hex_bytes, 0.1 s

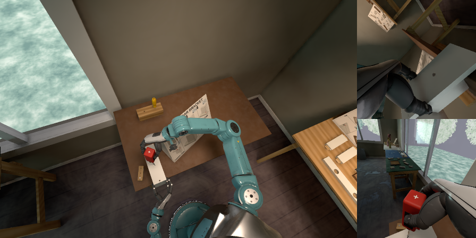R -78 775 203, -16 84 -52, -95 1 32, 36, tips 17 20 124, 20 71 126, 4 71 125. L -31 1054 103, -38 -4 93, -93 0 -38, 71, tips 15 -4 125, 21 -91 128, 4 -89 125. Base. Camera 1910, 7 89 45, 100 -7 0

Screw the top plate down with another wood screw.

800800800800800800C8480080080080080080080080080080080080080080080069D800800800800800800800800800800800800
